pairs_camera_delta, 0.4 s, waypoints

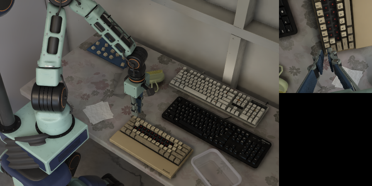R -11 70 1709, 0 70 71, -56 59 -58, 14. Base. Camera 1332, 0 -70 -71

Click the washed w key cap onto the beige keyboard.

position x=-11 y=-107 z=+94 rotation rx=+0.0 ry=-8.1 rz=-8.1 grip=+9 | base forward=+0 left=+0 turn_left=+0.0
